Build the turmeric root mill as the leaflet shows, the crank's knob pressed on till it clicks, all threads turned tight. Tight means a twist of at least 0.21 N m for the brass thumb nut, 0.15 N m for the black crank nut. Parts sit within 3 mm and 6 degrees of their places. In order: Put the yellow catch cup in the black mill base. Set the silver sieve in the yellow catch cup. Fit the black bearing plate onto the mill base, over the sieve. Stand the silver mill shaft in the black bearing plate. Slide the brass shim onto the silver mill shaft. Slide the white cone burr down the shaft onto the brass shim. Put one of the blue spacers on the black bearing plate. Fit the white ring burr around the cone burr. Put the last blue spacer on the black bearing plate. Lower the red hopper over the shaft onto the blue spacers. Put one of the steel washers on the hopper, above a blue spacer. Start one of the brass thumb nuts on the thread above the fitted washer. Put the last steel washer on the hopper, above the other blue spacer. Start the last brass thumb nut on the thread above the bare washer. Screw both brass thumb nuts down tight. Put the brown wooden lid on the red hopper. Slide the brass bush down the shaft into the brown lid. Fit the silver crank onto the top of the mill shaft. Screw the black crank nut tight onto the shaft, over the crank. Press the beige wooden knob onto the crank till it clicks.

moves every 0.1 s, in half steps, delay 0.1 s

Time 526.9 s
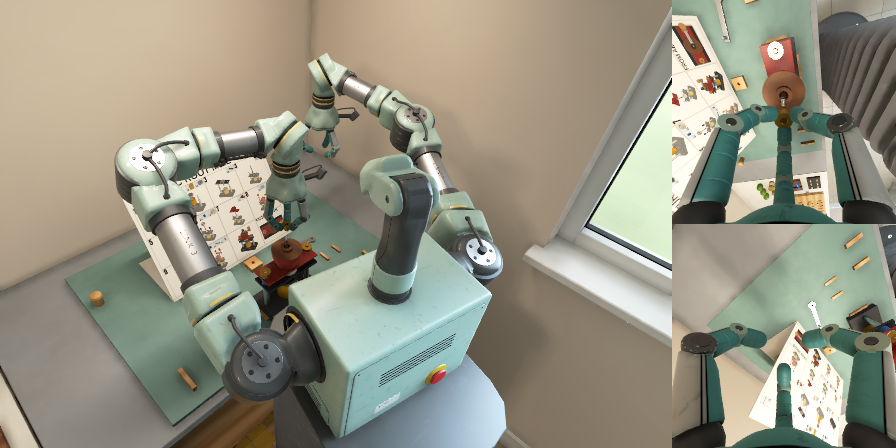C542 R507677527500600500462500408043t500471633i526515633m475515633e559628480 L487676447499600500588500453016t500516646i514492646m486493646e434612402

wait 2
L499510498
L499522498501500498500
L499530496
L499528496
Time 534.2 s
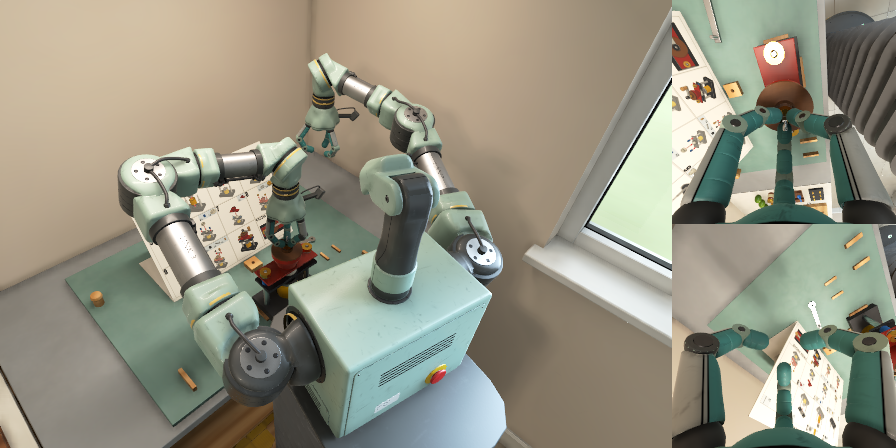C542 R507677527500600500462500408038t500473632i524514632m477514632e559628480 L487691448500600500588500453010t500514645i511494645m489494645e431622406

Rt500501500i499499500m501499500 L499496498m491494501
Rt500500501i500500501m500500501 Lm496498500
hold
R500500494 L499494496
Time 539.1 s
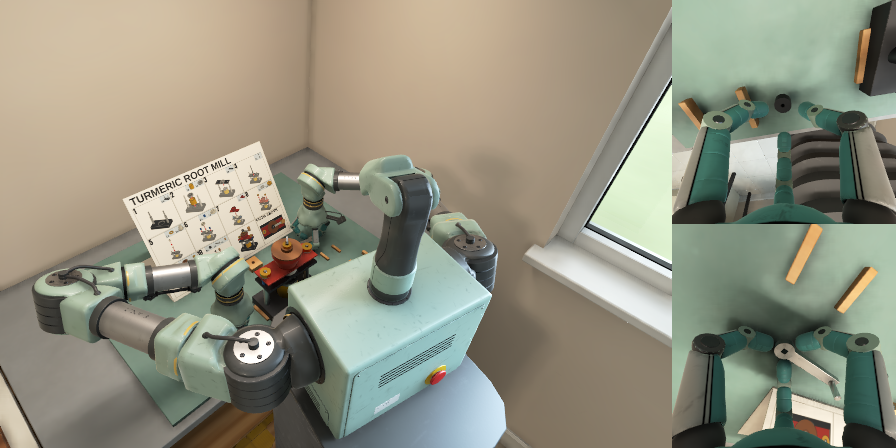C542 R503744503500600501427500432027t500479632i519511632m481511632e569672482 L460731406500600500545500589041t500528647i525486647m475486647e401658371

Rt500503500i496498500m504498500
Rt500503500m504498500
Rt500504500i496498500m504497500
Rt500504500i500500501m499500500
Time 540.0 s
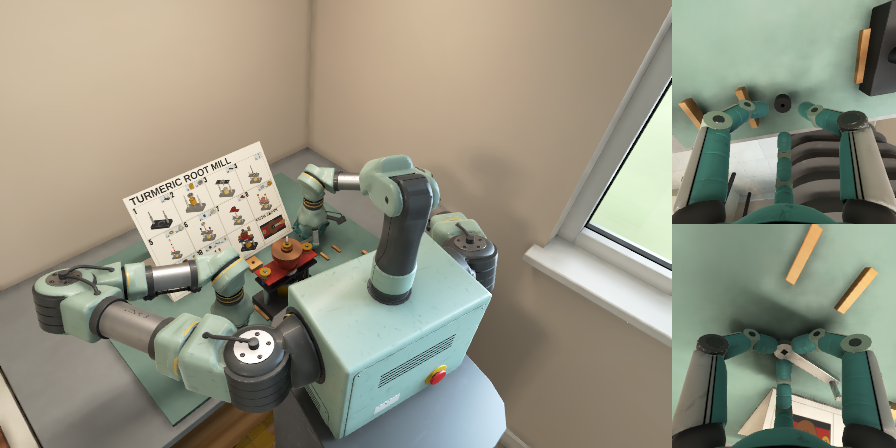C542 R503744503500600501427500432017t500483631i515509631m486508632e569672482 L460731406500600500545500589041t500528647i525486647m475486647e401658371

R503488497m510495494
R503474497
R501452498
R498430494
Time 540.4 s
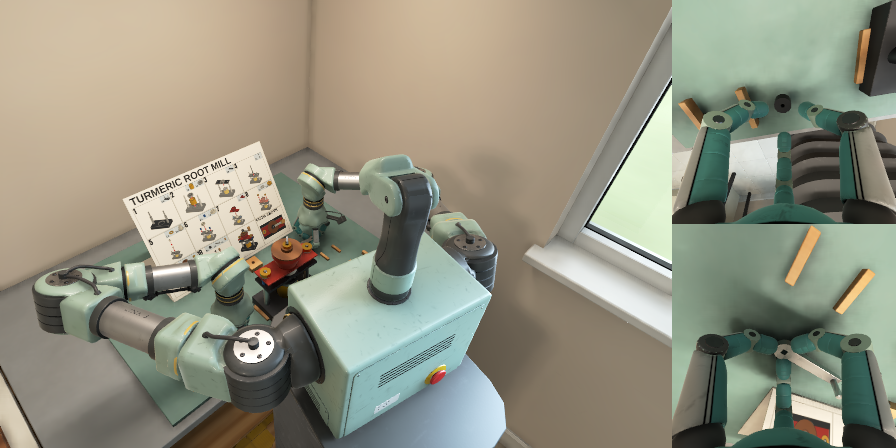C542 R503743503500600500426501432017t500484631i515508631m486508632e569672482 L460731406500600500545500589041t500528647i525486647m475486647e401658371

R496404485
R493382475
R490370457498496501500
R486372444498488501500
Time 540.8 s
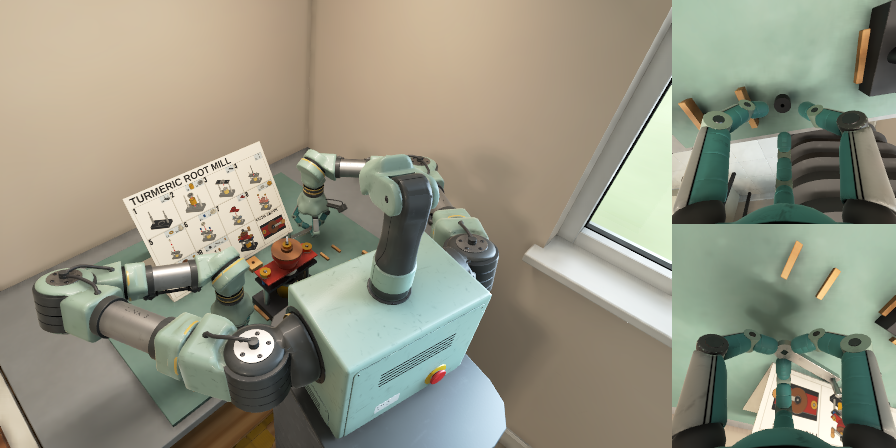C542 R502729501500600501426501432017t500484631i515508631m486508632e571663484 L460731406500600500545500589041t500528647i525486647m475486647e401658371

R487400446498462501500
R490430455500432500500
R492456465500410500500
R491464469500404500500
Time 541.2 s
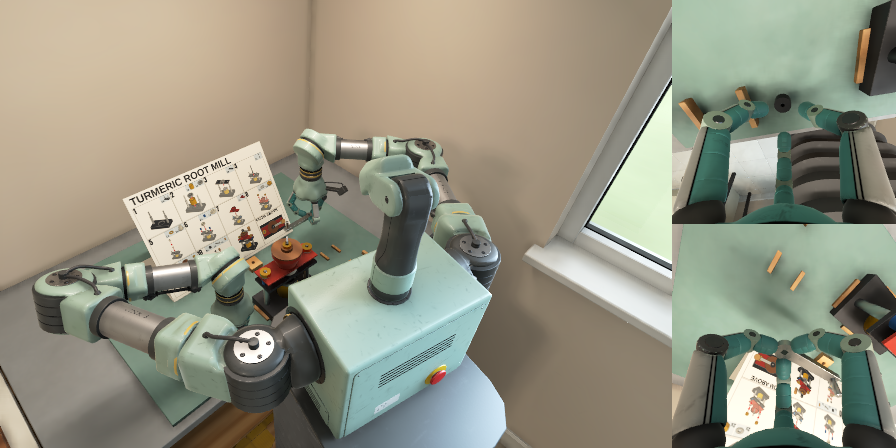C542 R500710493500600500441500419017t500484631i515508631m486508632e570651485 L460731406500600500545500589041t500528647i525486647m475486647e401658371

R491466469500404500500
R492466465498402501500m511496493
R491464461498402501500
R491466459500402500500
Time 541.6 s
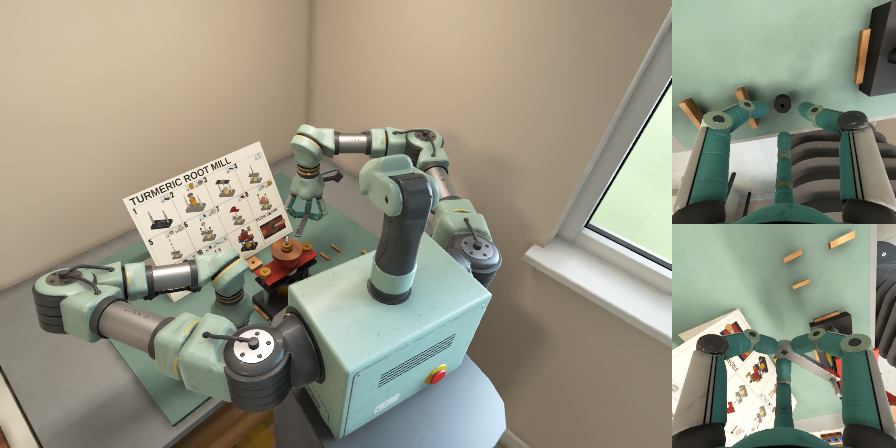C542 R498705487500600500496500400017t500484631i515508631m486508632e569644484 L460731406500600500545500589041t500528647i525486647m475486647e401658371

R490466455500404500500
R489466453500404500500
R488464449498404501500
R487464446500402500500
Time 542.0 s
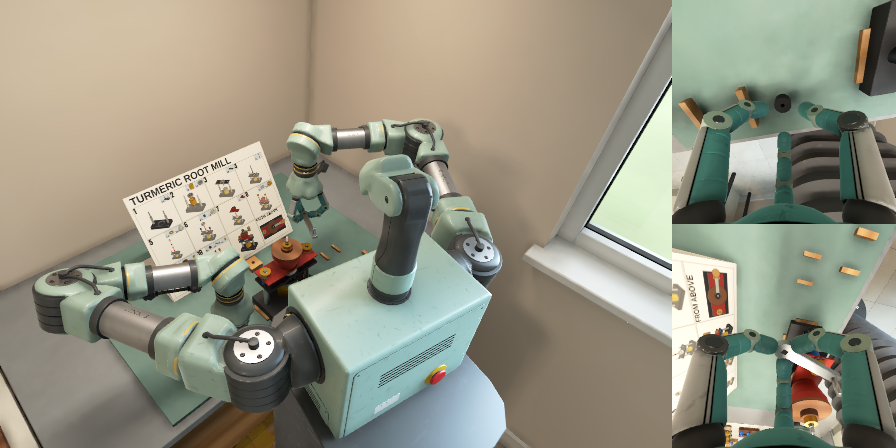C542 R496699480500600500552500415017t500484631i515508631m486508632e567638483 L460731406500600500545500589041t500528647i525486647m475486647e401658371

R486466444500402500500
R486466444500402500500
R487468446498404501500e474476491
R488468449498404501500e476478490
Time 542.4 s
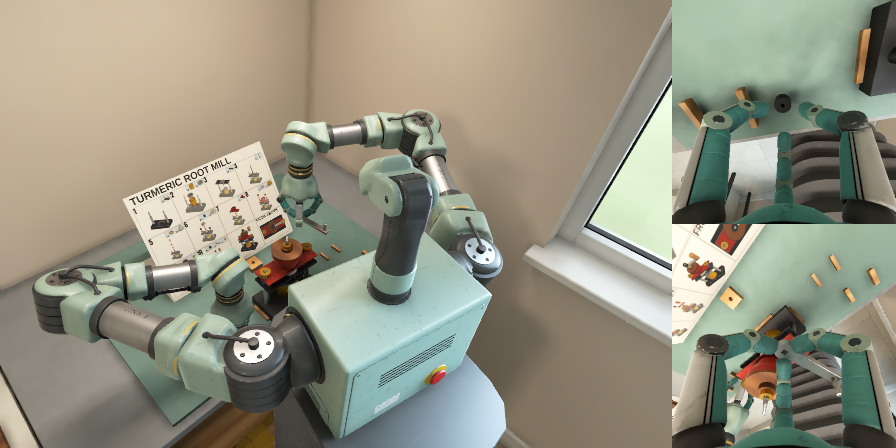C542 R494694471500600500591500459017t500484631i515508631m486508632e564632482 L460731406500600500545500589041t500528647i525486647m475486647e401658371

R489472453500404500500
R491474459501402502500
R492478463500402500500
R494480464500402500500
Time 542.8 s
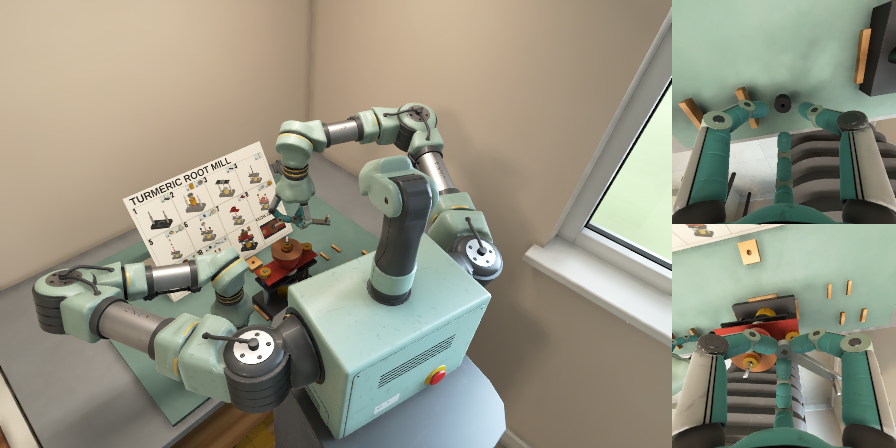C542 R492689463500600500599500516017t500484631i515508631m486508632e560627480 L460731406500600500545500589041t500528647i525486647m475486647e401658371

R493482469500404500500
R494482471500410500500
R492478463500430500500
R490474451500454500500t500505498i489496494
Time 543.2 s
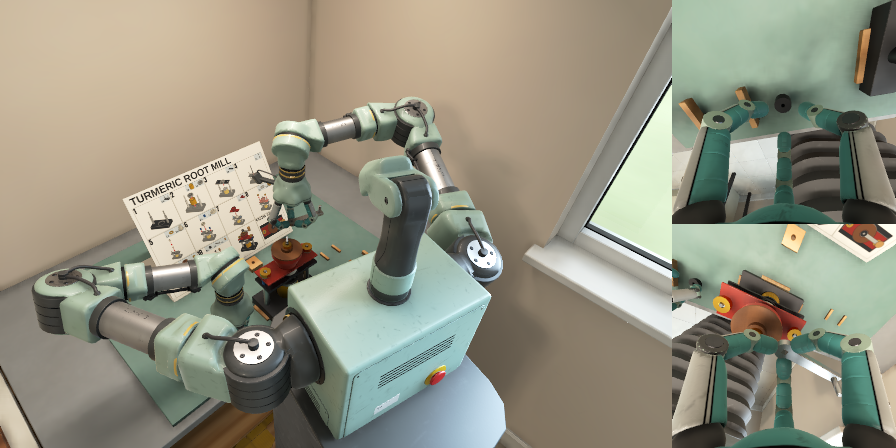C542 R490686457500600499573500568017t500484631i515508631m486508632e557623478 L460731406500600500545500589041t500528647i525486647m475486647e401658371

R488476449500478500500
R490482457
R495490474
hold
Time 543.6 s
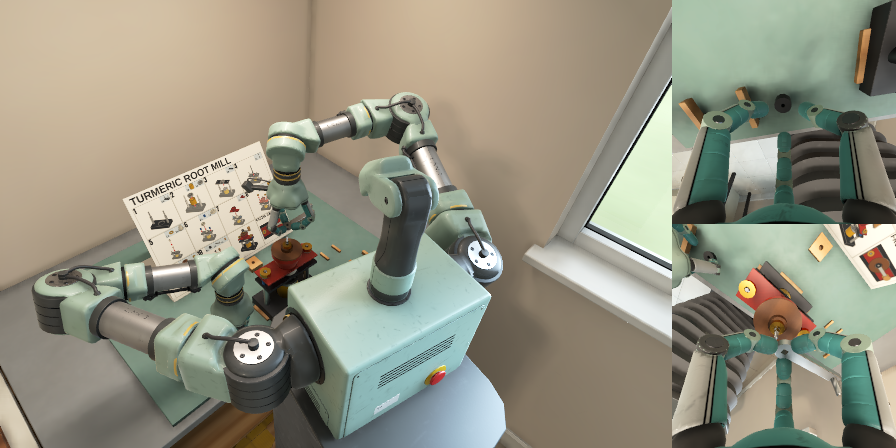C542 R488682449500600500557500582017t500484631i515509631m486508632e553619475 L460731406500600500545500589041t500528647i525486647m475486647e401658371

hold
hold
hold
Rm511496492
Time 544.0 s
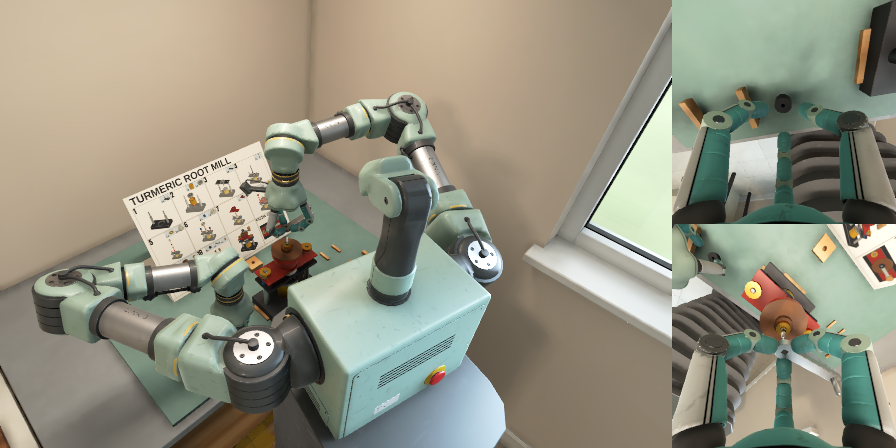C542 R487682448500600499558500582017t500484631i515509631m486508632e552619475 L460731406500600500545500589041t500528647i525486647m475486647e401658371

hold
R504498499
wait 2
R515496510 L504482501t500494500i492505500m507504500
R530494525 L505464505i491506500m509505500
R555492547 L513436515t500494500i495503500m505502500
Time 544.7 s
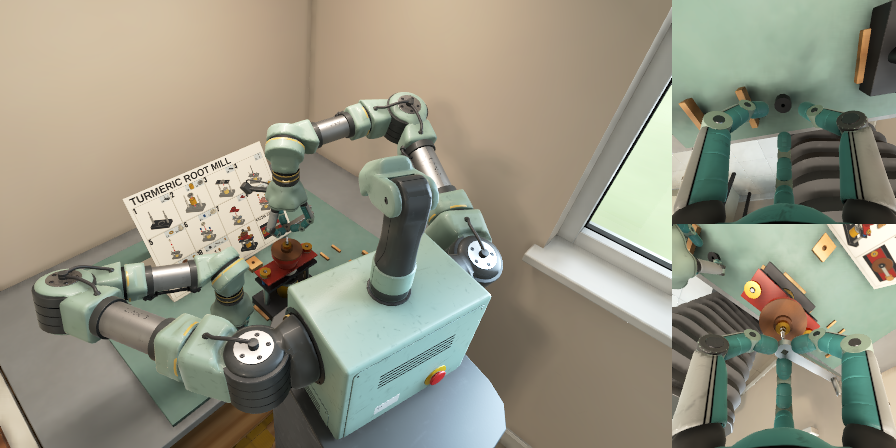C542 R488682448500600499558500582017t500484631i515509631m486508632e553619475 L460731406500600500545500589038t500526647i523486647m477487647e401658371

R576490564 L522416527t500495500i496502500m505502500
R596490583 L536396546500498500500t500495498i495503497m504502498
R607488595 L547384564500494500500t500498500i498501500m502501500
R603490592 L556380576500490500500t500499500
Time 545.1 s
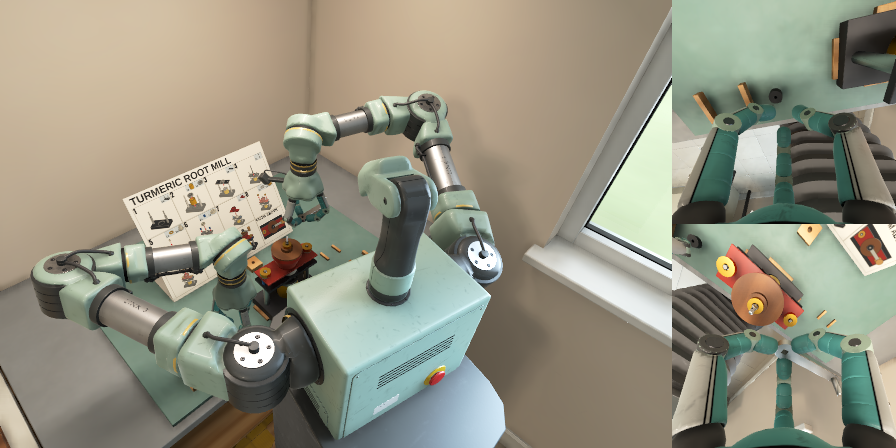C542 R499681458500600499558501582017t500484631i515509631m486508632e567619478 L462718410500600500545500589021t500519647i516491647m484491646e402650376

R589490579 L561382583500488500500
R566492556 L561386585498488501500
R544492538 L562390589500488500500
R522494519 L563394590500486500500
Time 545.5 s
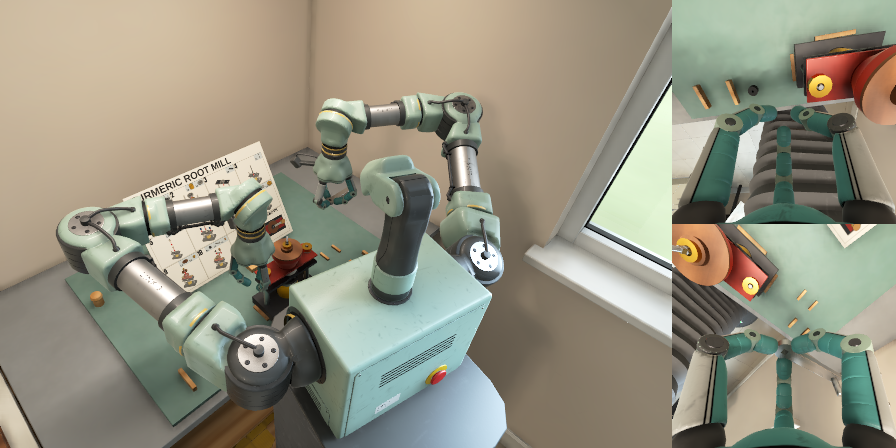C542 R515680474500600499558501582017t500484631i515509631m486508632e585619479 L472697424500600500539500592020t500518647i516491647m484491647e412636390

L563404590500484500500
L559428583
Rt500504498m512497492 L552458573
L534494549
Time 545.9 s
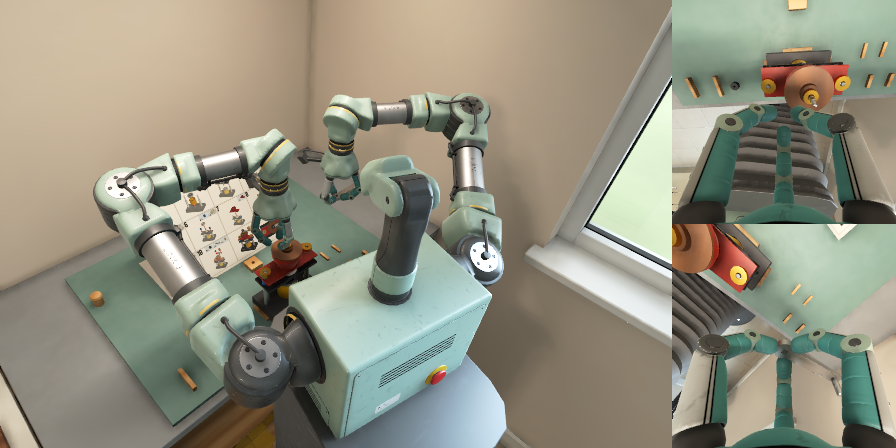C542 R518680477500600499558501582017t500484631i515509631m486508632e588619479 L483680441500600499531501595020t500518647i516491647m484491647e426624402

L517514524
L504520505
R498496494
hold
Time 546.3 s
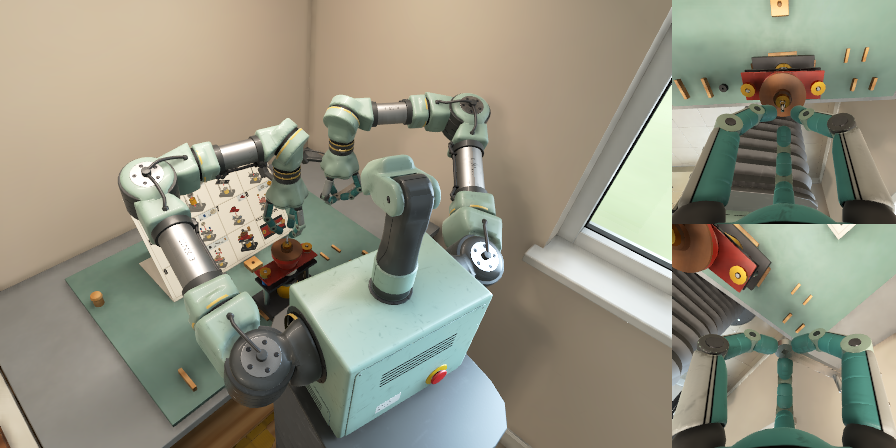C542 R518680477500600499558501582017t500484631i515509632m487509632e588619479 L488681448500600499531501595020t500518647i516491647m484491647e431624406

hold
hold
hold
hold
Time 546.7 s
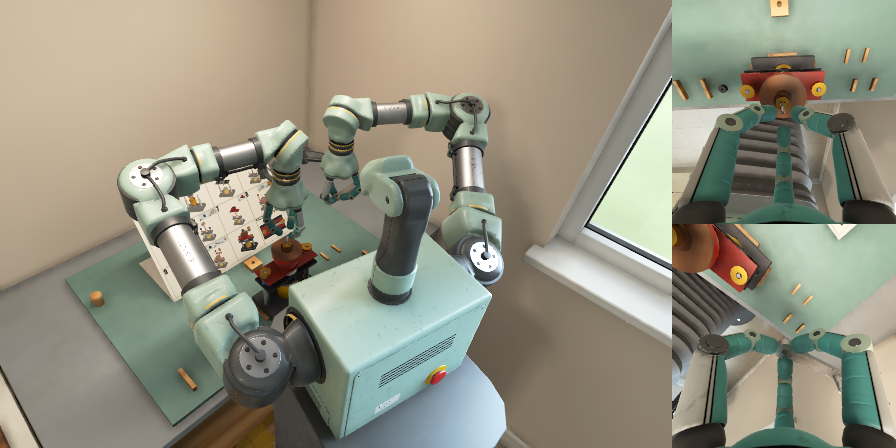C542 R518680476500600499558501582017t500484631i515509632m487509632e588619479 L488682448500600499531501595020t500518647i516491647m484491647e431625407

R497498497
R496496495 L496498495
R496496495
hold
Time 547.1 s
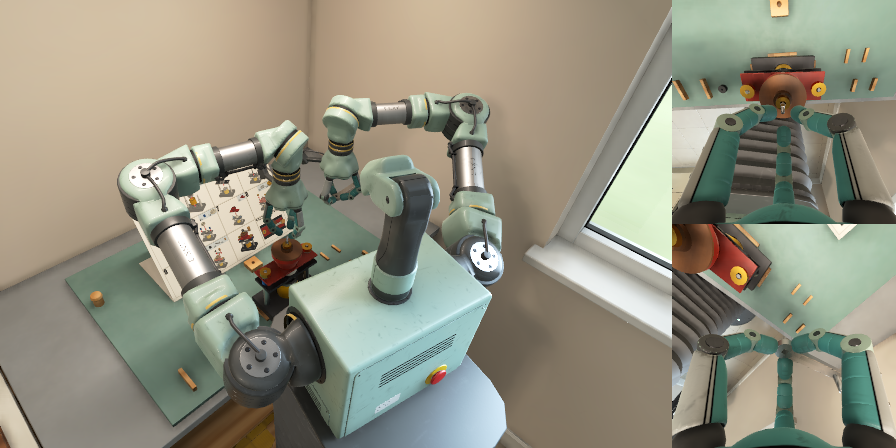C542 R518680476500600499558501582017t500484631i515509632m487509632e588619479 L488682448500600499531501595020t500518647i516491647m484491647e431625406

hold
Rm511495491
hold
hold
hold
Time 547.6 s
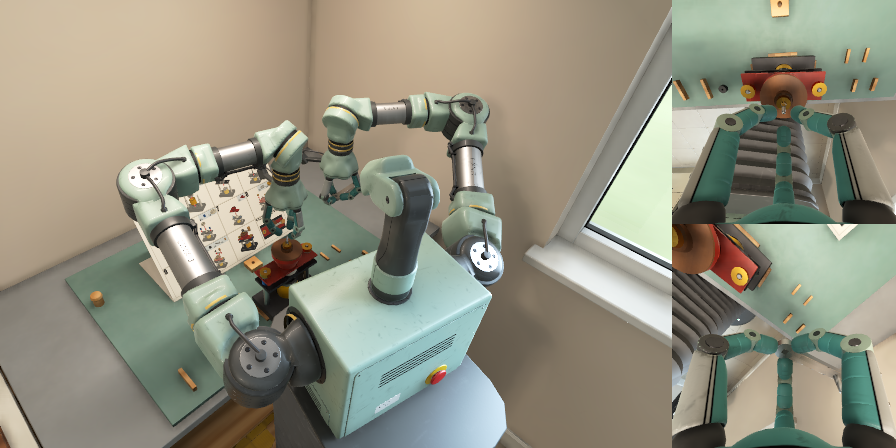C542 R518680476500600499558501582017t500484632i516509632m487509632e588619479 L488682448500600499531501595020t500518647i516491647m484491647e431625406

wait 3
L499508496t500499500i498501499m501501500
L499520496502498499500t500496498i494504497m505503497
L499530496t500497500i496502500m503502500
L499532496t500498499i497501499m503502499
L499530496t500495498i494503497m506504497
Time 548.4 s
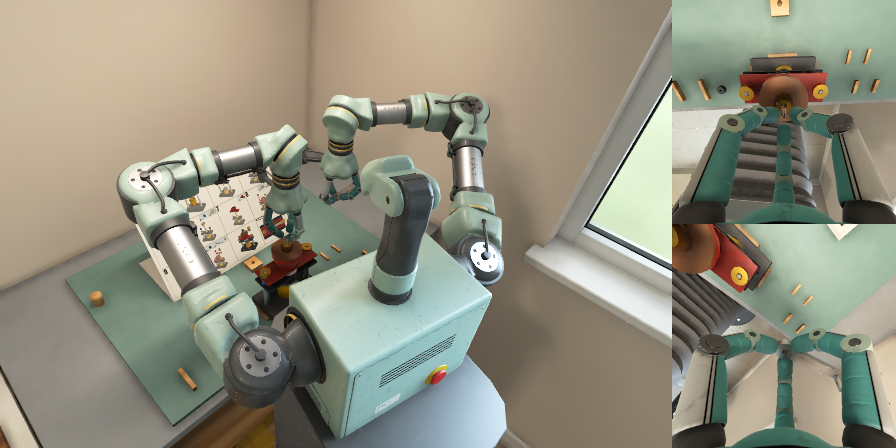C542 R518680476500600499558501582017t500484632i516509632m487509632e588619479 L487685448500600500530500595013t500515646i512493646m487493645e430627407

L499528496t500500501i499500500m500501500
Ri488496493m510495492 L499522496t500497499i496503498m504502498
L499516496t500501501i503499502m498499502
L501514496t500498500i499501500m501500500
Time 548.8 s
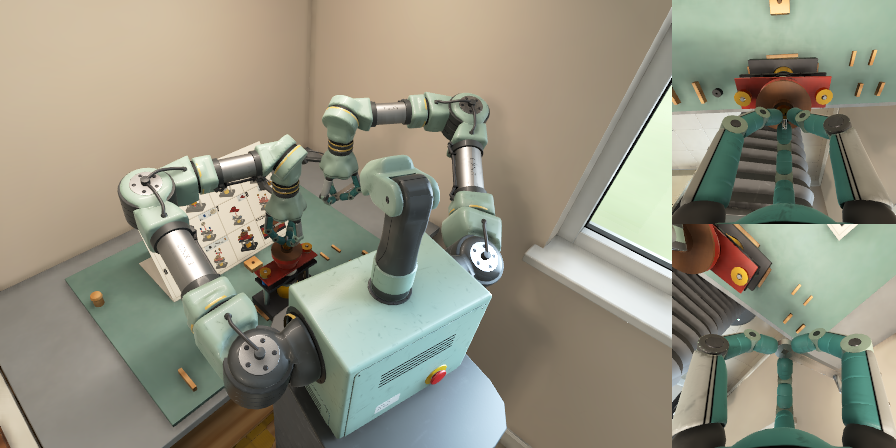C542 R518680476500600499558501582017t500484632i516509632m487509632e588619479 L487690448500600500530500595007t500513646i509495645m490495645e430631407

L501514496t500495498i494503497m506503497
L501520496t500491495i490506494m510505494
L499524496i491505495m509505495
L499528496t500493497
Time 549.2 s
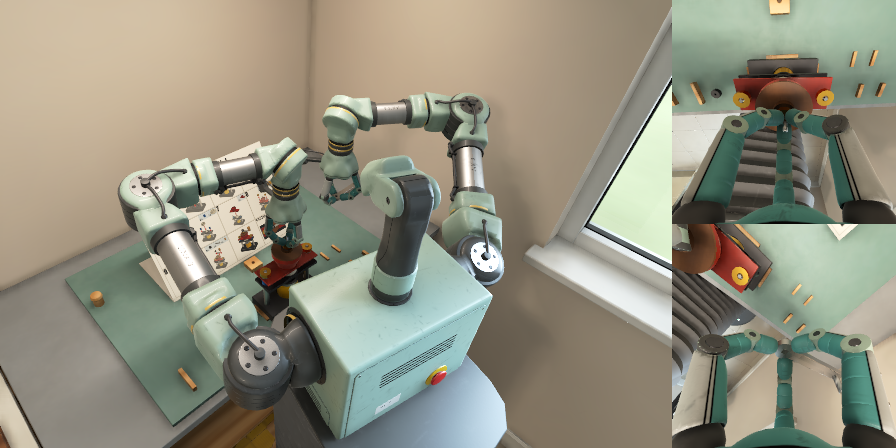C542 R518680476500600499558501582017t500484632i515509632m487509632e588619479 L487691447500600501530499595003t500511645i508496643m492496643e430631407

L499532496
L499538496498500501500
L499542496
hold
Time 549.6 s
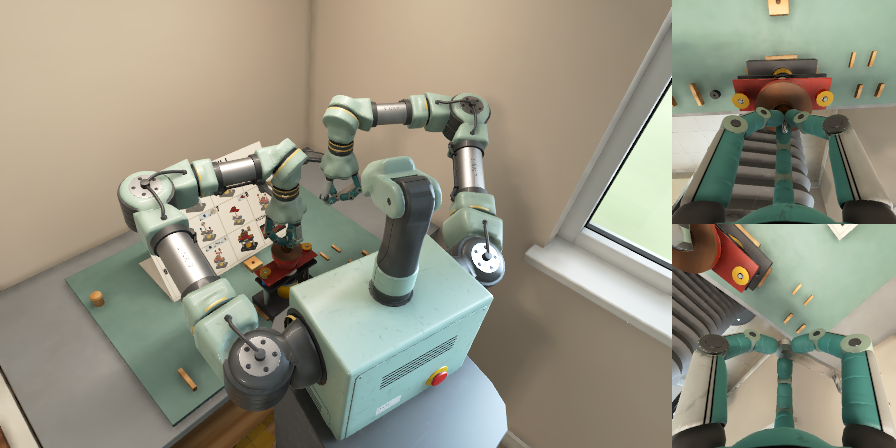C542 R518679476500600499558500582017t500484632i515509632m487509632e588619479 L487691448500600502530498595003t500510644i508496643m493495643e429632407

hold
L499528496
L499516496
L499506496
